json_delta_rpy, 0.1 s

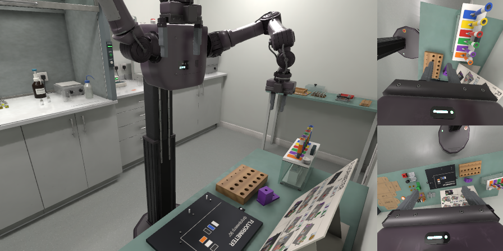R 392 -267 587, 0 0 -100, 0 100 0, 110. L 467 224 336, 0 0 -100, 98 18 0, 33. Base. Camera 904 -712 639, -68 63 -38, 68 74 2

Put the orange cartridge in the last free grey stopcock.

{"done": true}
